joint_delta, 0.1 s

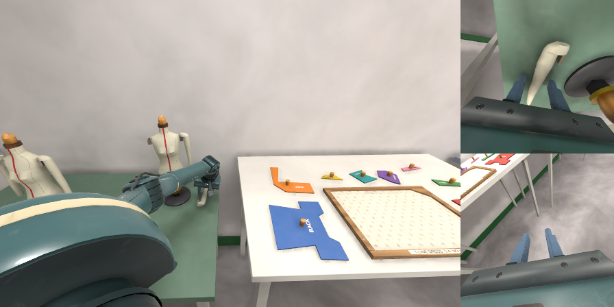R joints -47 24 57 132 -113 54 -17, 294 -492 904, 81 -7 -58, -8 -100 1, 32. L joints 44 51 -45 49 -135 70 -142, 503 605 741, 8 34 -94, -69 70 20, 44. Torso joints 371. Base. Head 43 29. Camera 96 62 1325, 64 60 -49, 68 -73 0

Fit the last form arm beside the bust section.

L500500500501500500501465 B500500500 E500500
